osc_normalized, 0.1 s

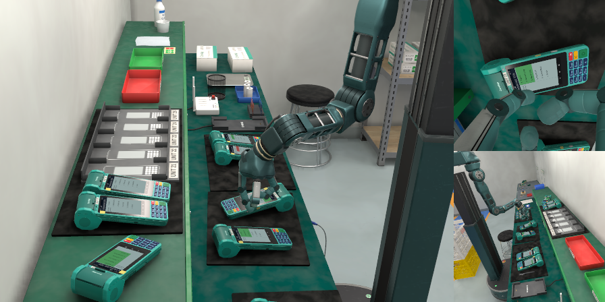R 379 222 125, 8 12 -99, -90 43 -2, 10, tips 0 -1 153, 17 10 113, -17 10 113. Base. Camera 385 1474 906, 4 -89 -44, -100 -6 3

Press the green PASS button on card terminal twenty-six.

[0.091, 0.029, 0.135, -0.001, -0.031, 0.020, 0.87, 0.000, 0.000, 0.000, 0.000, 0.000, 0.000, 0.000, 0.000, 0.000, 0.000, 0.000, 0.000]
